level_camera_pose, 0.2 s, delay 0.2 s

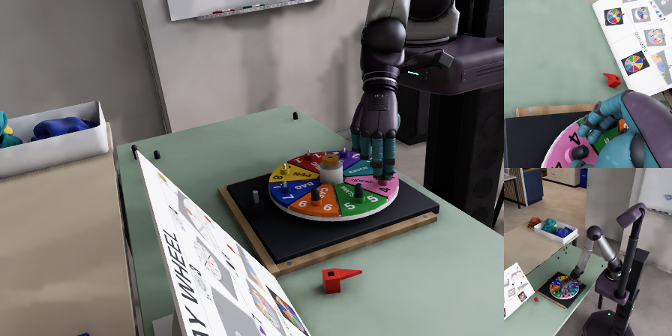R 197 363 667, 0 100 0, -35 0 -94, 26, tips 15 26 124, 24 67 125, 7 67 125, -10 40 65, -21 40 58. Base. Camera 448, -6 45 89, 99 12 0
R549591417500600500465500406026t500500500i500500500m500500500r500500500l500500500 B500500500

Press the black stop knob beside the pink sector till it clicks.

R546586412500600500465500406026t500499500i500501500r500500501l500499501
